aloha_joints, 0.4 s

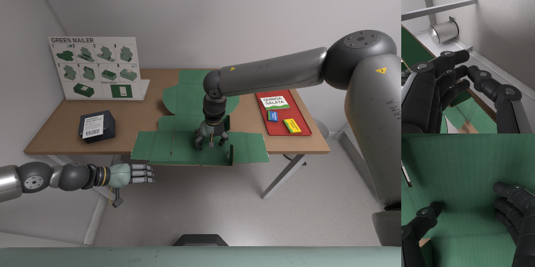R joints 100 12 -118 91 -63 8 80, 530 -43 820, 3 1 -100, 2 100 1, 70, tips 0 -45 145, 23 40 146, 0 43 146, -23 47 147. L joints 80 84 -121 129 -16 2 35, 384 196 812, 30 -68 -67, 2 71 -71, 0, tips 0 7 146, 23 -8 146, 0 -7 148, -23 -3 146. Torso joints 686. Base. Head 0 52. Camera 124 1 1406, 62 0 -79, 0 -100 0
[1.395, 1.467, -2.113, 2.255, -0.280, 0.034, 0.605, 0.00, 0.000, 0.007, 0.146, 0.023, -0.008, 0.146, 0.000, -0.007, 0.148, -0.023, -0.003, 0.146, 1.746, 0.210, -2.065, 1.590, -1.095, 0.139, 1.396, 0.56, 0.000, -0.045, 0.145, 0.023, 0.040, 0.146, 0.000, 0.043, 0.146, -0.023, 0.047, 0.147, 0.686, 0.000, 0.000, 0.000, -0.003, 0.909]

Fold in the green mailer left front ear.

[1.399, 1.466, -2.110, 2.253, -0.285, 0.037, 0.611, 0.00, 0.000, 0.003, 0.144, 0.023, -0.007, 0.146, 0.000, -0.003, 0.146, -0.023, -0.002, 0.146, 1.723, 0.190, -2.084, 1.575, -1.086, 0.109, 1.403, 0.72, 0.000, -0.052, 0.146, 0.023, 0.061, 0.147, 0.000, 0.056, 0.147, -0.023, 0.045, 0.147, 0.685, 0.000, 0.000, 0.000, -0.003, 0.909]
